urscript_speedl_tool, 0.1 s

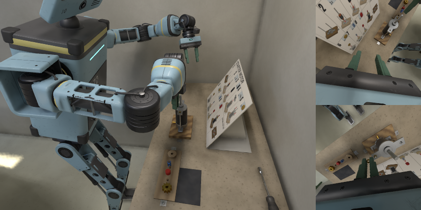R 34 508 716, 0 100 0, 50 0 87, 9. L 152 425 1014, 8 86 -50, -99 0 -15, 43. Base. Camera 695, -5 57 82, 100 9 0

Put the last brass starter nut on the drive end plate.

speedl(in_tool([0.068, 0.157, -0.010, -0.01, -0.02, -1.47]), a=5) # right
rq_move(255) # right
speedl(in_tool([0.000, 0.000, 0.000, 0.00, 0.00, 0.00]), a=5) # left
rq_move(156) # left
set_base([0.000, 0.000, 0.00])
